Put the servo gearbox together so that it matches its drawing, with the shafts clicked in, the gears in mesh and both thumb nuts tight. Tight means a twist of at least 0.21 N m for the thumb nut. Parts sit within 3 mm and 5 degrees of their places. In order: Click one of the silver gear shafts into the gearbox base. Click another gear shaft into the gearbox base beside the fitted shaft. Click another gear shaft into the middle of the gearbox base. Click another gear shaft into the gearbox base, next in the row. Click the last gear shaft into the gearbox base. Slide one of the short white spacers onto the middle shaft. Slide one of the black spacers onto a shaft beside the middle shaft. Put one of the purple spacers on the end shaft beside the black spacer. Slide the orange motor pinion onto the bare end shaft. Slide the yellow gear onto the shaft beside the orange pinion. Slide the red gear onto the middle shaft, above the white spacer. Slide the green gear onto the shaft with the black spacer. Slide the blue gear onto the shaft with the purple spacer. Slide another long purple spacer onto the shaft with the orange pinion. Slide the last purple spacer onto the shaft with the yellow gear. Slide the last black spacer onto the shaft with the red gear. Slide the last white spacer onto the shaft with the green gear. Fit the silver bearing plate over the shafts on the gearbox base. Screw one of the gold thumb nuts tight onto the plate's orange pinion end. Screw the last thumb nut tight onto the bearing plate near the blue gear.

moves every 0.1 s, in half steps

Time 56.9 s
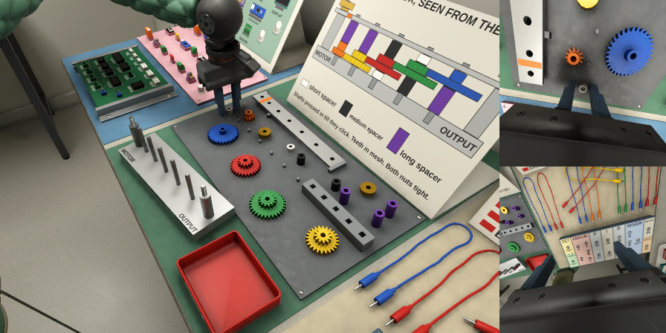C545 R555555271500600500550500413110e498540166 L482622421500600500413500450026e372556482

hold
hold
hold
hold
L496480500
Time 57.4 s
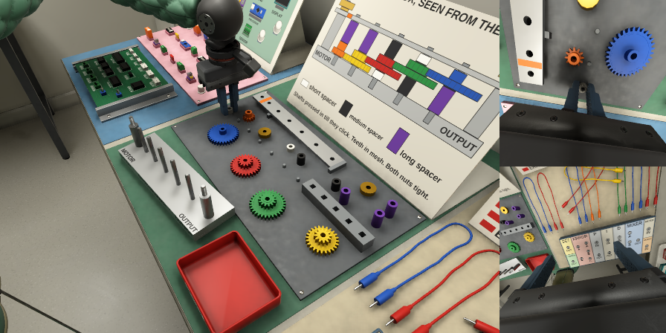C545 R555555271500600500550500413110e498540166 L482622421500600500413500450015e372556482

L495462499e507486496
L490456487e504478495
L484456472500498500500
L470464450500496500500
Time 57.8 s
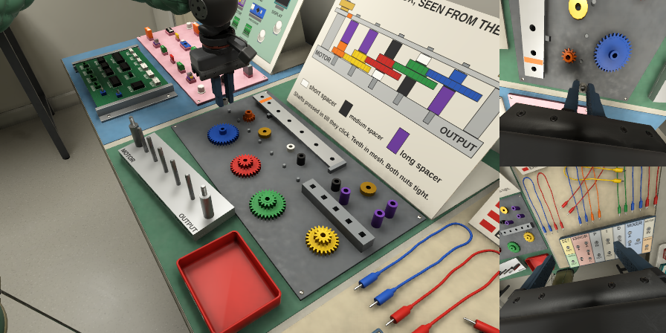C545 R555555271500600500550500413110e498540166 L480613417500600501414500449015e371552482

L461468430500494500500
L455472420500492500500e517478490
L453470416498492501500e519476489
L452470415498492501500e523480488
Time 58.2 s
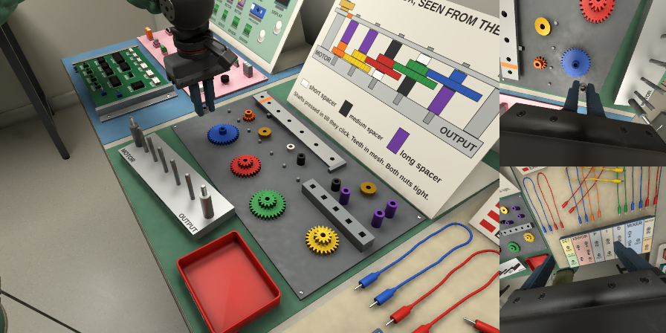C545 R555555271500600500550500413110e498540166 L470607399500600501417500444015e373547480

L453472416498492501500e525478487
L454470418498490501500e528472484
L453470416500490500500e531470482
L455472420500492500500e533472481
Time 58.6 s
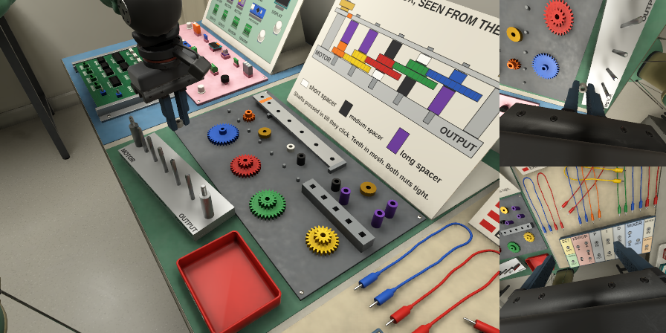C545 R555555271500600500550500413110e498540166 L461601381500600501421501438015e378540476

L458474425498494501500e533474481
L466480443498496501500e528480484
L476486463
L488492484498498501500
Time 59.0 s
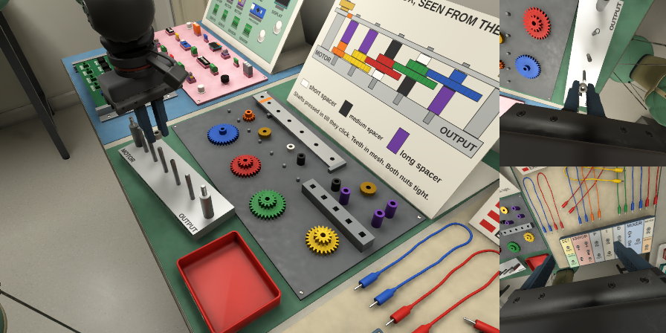C545 R555555271500600500550500413110e498540166 L455597370500600501423500436015e382534473

hold
hold
hold
hold
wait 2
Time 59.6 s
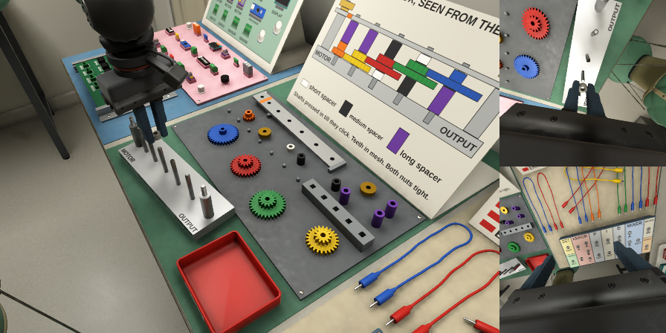C545 R555555271500600500550500413110e498540166 L455597370499600500423500436015e383534473

L496514500
L496528500
L498528501
L498522501
